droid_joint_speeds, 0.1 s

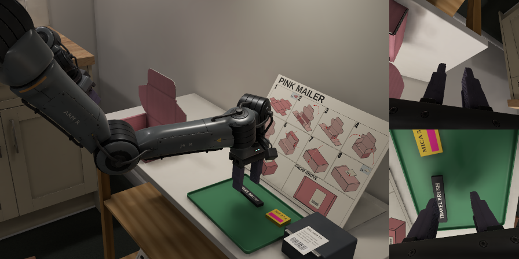R joints 28 13 41 70 -44 -103 -68, 499 -534 77, 0 0 -100, -93 36 0, 51. L joints 63 29 -84 91 -52 -53 130, 601 100 118, 61 1 -79, -1 100 0, 28. Torso joints 586. Base. Camera -414 -912 726, 77 45 -46, 52 -85 3

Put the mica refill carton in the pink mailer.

[0.10, 0.53, -0.01, -0.67, 0.04, 0.38, -0.21, 0.45, 0.00, 0.00, 0.00, 0.01, 0.00, 0.00, 0.00, 0.70, 0.000, 0.000, 0.000, 0.00]
